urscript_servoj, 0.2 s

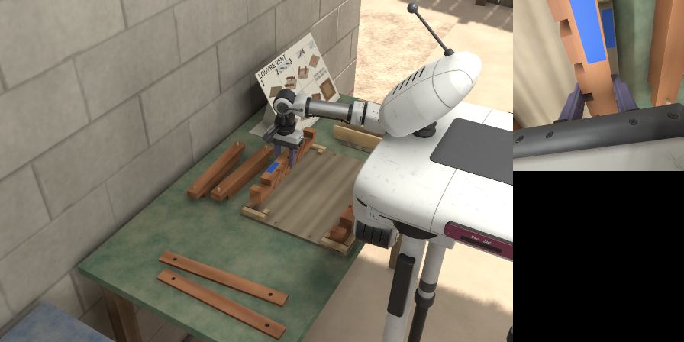R joints 83 100 -84 101 -79 94 -75, 668 -267 95, 0 0 -100, 100 5 0, 40. Torso joints 561. Base. Camera -81 1002 1171, 45 -66 -60, -84 -54 -4
servoj([1.4535, 1.7448, -1.4659, 1.7582, -1.3806, 1.6382, -1.3015])
rq_move(162)
set_torso([0.561])
set_base([0.000, 0.000, 0.0000])

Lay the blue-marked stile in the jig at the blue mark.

servoj([1.4723, 1.7355, -1.4791, 1.7701, -1.3919, 1.6247, -1.2678])
rq_move(186)
